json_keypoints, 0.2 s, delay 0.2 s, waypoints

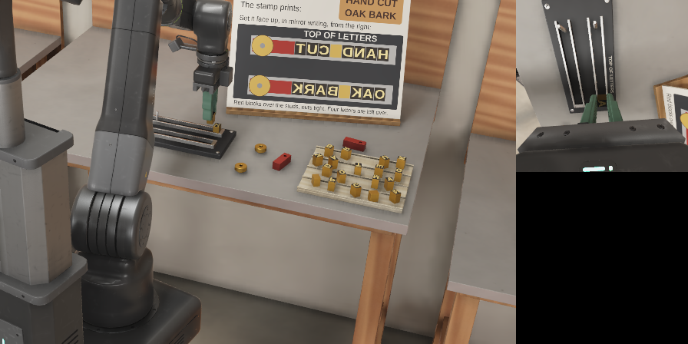R 568 110 913, 0 0 -100, 98 22 0, 17. Camera -920 -749 1800, 77 38 -52, 48 -88 7
{"arm": {"points": [567.5, 110.3, 1033.4, 549.7, 106.3, 913.4, 586.0, 114.5, 913.5]}}

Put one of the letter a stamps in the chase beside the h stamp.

{"arm": {"points": [567.7, 110.9, 1020.9, 552.2, 107.7, 900.9, 583.7, 114.5, 901.0]}}
